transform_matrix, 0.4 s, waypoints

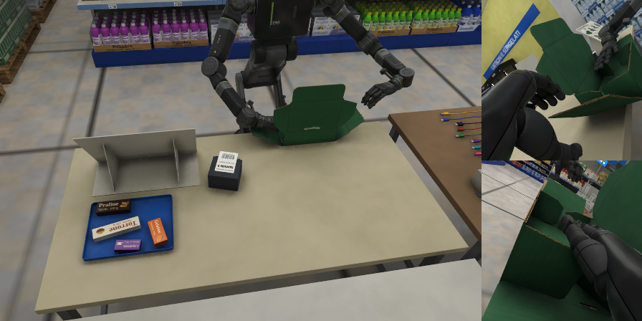R 476 -105 792, -6 50 -86, 24 85 47, 29, tips 55 104 74, 26 142 99, 5 154 101, -18 147 96, -40 123 86. L 500 291 903, 19 -60 -77, -24 73 -63, 65, tips 15 -7 124, 21 -87 125, 4 -86 125, -12 -87 122, -28 -89 109. Base. Camera 1632 -639 1843, -68 19 -71, 25 97 2
right matrix: -0.970 0.236 -0.064 0.476 0.173 0.849 0.499 -0.105 0.172 0.473 -0.864 0.792; gripper: 0.029; thumb: 0.055 0.104 0.074; index: 0.026 0.142 0.099; middle: 0.005 0.154 0.101; ring: -0.018 0.147 0.096; little: -0.040 0.123 0.086
left matrix: -0.950 -0.244 0.194 0.500 -0.312 0.733 -0.604 0.291 0.005 -0.635 -0.773 0.903; gripper: 0.065; thumb: 0.015 -0.007 0.124; index: 0.021 -0.087 0.125; middle: 0.004 -0.086 0.125; ring: -0.012 -0.087 0.122; little: -0.028 -0.089 0.109
base: 0.000 0.000 0.000

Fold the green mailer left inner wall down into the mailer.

right matrix: -0.967 0.244 -0.079 0.472 0.173 0.849 0.499 -0.105 0.188 0.469 -0.863 0.780; gripper: 0.030; thumb: 0.057 0.103 0.074; index: 0.027 0.145 0.095; middle: 0.004 0.154 0.102; little: -0.041 0.121 0.087
left matrix: -0.959 -0.205 0.196 0.501 -0.283 0.679 -0.677 0.300 0.006 -0.705 -0.709 0.833; thumb: 0.015 -0.006 0.124; middle: 0.004 -0.087 0.125
